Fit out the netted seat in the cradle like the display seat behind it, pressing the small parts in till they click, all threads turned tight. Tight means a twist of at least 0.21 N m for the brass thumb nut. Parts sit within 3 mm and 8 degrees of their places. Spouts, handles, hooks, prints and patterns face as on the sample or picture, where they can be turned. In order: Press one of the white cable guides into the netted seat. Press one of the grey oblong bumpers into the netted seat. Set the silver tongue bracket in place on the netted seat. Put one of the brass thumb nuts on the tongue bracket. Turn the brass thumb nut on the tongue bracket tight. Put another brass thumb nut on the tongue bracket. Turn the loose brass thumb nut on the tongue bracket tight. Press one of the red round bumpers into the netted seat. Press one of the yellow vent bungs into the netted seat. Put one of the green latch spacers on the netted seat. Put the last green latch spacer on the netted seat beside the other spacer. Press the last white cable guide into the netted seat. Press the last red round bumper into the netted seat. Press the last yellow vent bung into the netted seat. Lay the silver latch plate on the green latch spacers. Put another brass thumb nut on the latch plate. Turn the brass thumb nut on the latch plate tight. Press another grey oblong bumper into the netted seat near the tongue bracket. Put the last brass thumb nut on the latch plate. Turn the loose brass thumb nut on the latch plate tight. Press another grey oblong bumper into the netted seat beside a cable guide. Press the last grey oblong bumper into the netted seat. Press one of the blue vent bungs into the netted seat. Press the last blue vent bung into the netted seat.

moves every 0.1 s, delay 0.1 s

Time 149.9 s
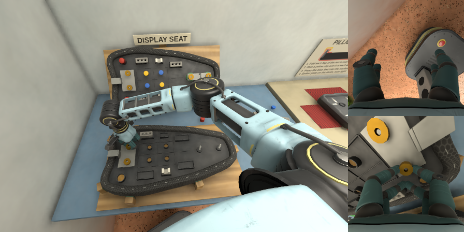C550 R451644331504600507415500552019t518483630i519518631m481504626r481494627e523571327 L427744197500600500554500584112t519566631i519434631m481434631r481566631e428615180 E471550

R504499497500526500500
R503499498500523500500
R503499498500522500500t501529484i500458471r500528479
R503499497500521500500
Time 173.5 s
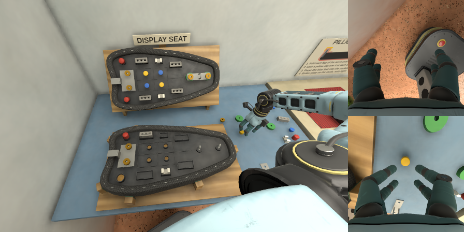C550 R595655356500600500590500543037t518474631i519526631m481526631r481475631e609555296 L427744197500600500554500584112t519566631i519434631m481434631r481566631e428615180 E471550

R498504499
R498509500
R498515500
R498518500
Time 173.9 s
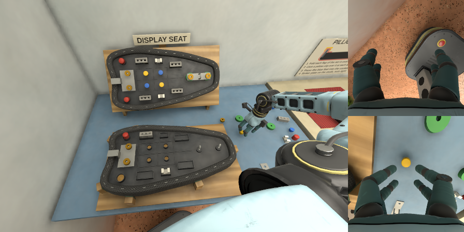C550 R594657356500600500590500543037t518474631i519526631m481526631r481475631e608556298 L427744197500600500554500584112t519566631i519434631m481434631r481566631e428615180 E471550

R499520499
R499520499
R500516499
R499512499t500506500i500494500m500494500r500506500
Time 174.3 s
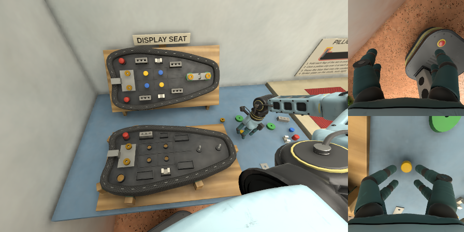C550 R594664356500600500590500543037t518474631i519526631m481526631r481475631e606558301 L427744197500600500554500584112t519566631i519434631m481434631r481566631e428615180 E471550

R499507499t500504499i500494499m500494499r500505499
Rt500517495i500475491m500474491r500525491
Rt500504500i500496500m500495500r500504500
Rt500499502i500502502m500498502r500501502
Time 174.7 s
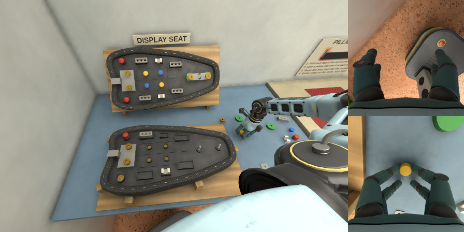C550 R594666356500600500590500543018t518482629i519516629m481512628r481488628e606559301 L427744197500600500554500584112t519566631i519434631m481434631r481566631e428615180 E471550

Rt500508498i500487496m500493498r500507498
Rt500523488i500464479m500469480r500531481
Rt500536476i500451458m500455459r500545459
Rt500533480i500455464m500465470r500535470
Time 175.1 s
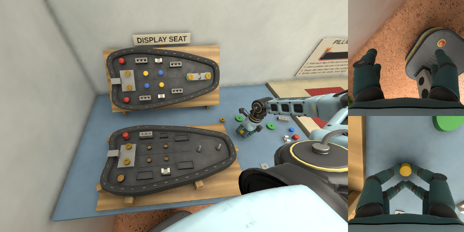C550 R594666356500600500590500543016t518484629i519516630m481504626r481495626e606559301 L427744197500600500554500584112t519566631i519434631m481434631r481566631e428615180 E471550

Rt500530483i500455466m500468473r500533473
Rt500528484i500456467m500469474r500532474
Rt500528485i500457469m500469476r500531476
Rt500527485i500458469m500470476
Rt500527486i500458470m500470477r500530477
Rm500471477
R500495499t500526487i500459471m500471478r500529478
R500488499
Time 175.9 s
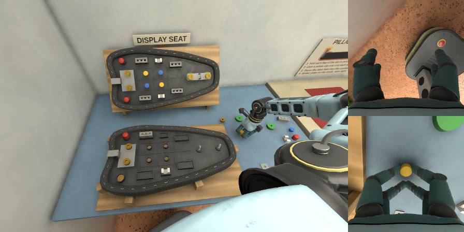C550 R594666356500600500590500543016t518484629i519516630m481504626r481495626e606559301 L427744197500600500554500584112t519566631i519434631m481434631r481566631e428615180 E471550

R494475498500498500500i500460472m500472479r500529479
R484462496500495501500
R469453493500490500500t500525487i500460473m500473480r500528480
R452452488500483500500t500525488
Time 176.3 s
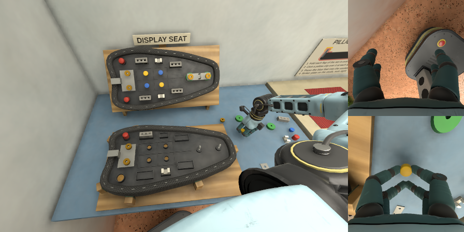C550 R591658356500600500589500545016t518484629i519516630m481504626r481495627e608555297 L427744197500600500554500584112t519566631i519434631m481434631r481566631e428615180 E471550

R438455485500478500500i500461474r500527480
R430457483500474500500t500524488m500473481r500527481
R426462483500473500500i500462475m500474481
R423467482500473500500
